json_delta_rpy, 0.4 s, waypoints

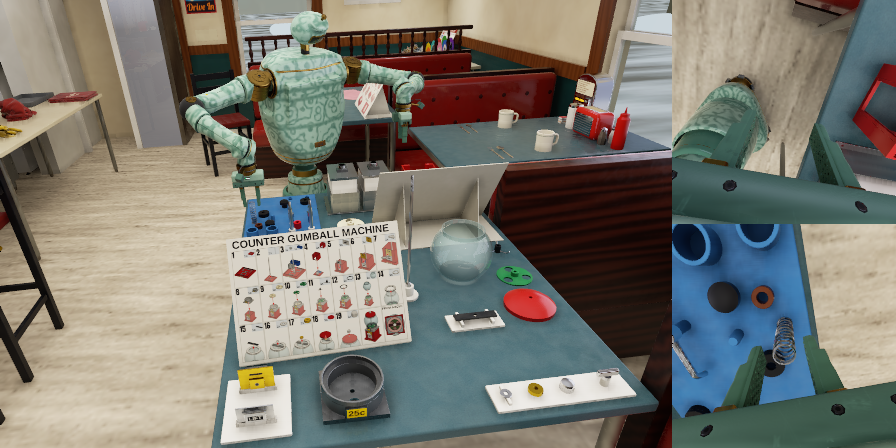R 395 -475 84, 0 1 -100, -49 -87 -1, 40. L 413 265 179, 0 0 -100, 87 -49 0, 56. Base. Camera 1827 -1095 778, -73 51 -46, 59 81 -4

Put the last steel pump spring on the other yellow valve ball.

{"right": {"position": {"x": 0.1, "y": 0.0, "z": 0.3}, "rotation": {"roll": -0.2, "pitch": 0.0, "yaw": 0.2}, "grip": 0.00}, "left": {"position": {"x": 0.1, "y": -0.3, "z": 0.0}, "rotation": {"roll": 0.1, "pitch": -0.1, "yaw": -0.4}}}
